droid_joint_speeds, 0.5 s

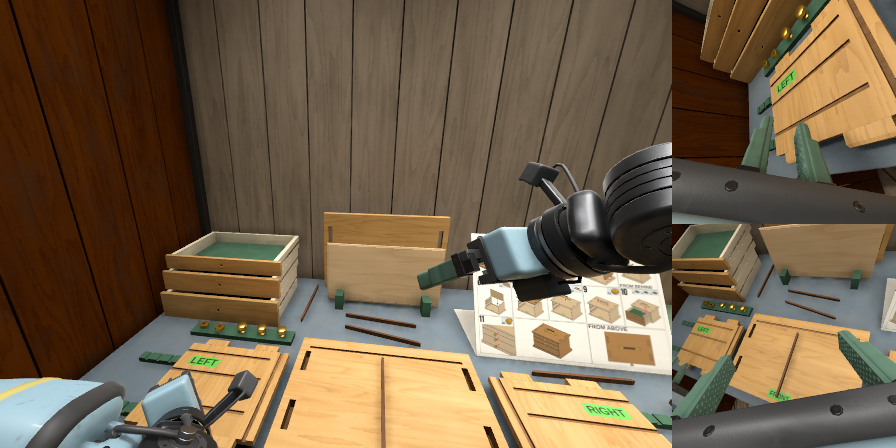R joints 133 59 -73 123 -102 75 -125, 530 -205 316, 71 29 -65, 27 -95 -12, 110. L joints 130 34 -116 128 30 -100 41, 547 199 114, 83 33 -45, -35 -34 -88, 24. Torso joints 385. Base. Head -4 17. Camera 215 -7 494, 95 -7 -29, -7 -100 0

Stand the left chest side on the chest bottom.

[0.00, 0.00, 0.00, 0.00, 0.00, 0.00, 0.00, 0.00, -0.26, 0.32, -0.53, 0.30, -1.25, 0.11, -0.11, 0.78, 0.001, 0.000, 0.000, 0.000, 0.00, 0.00]
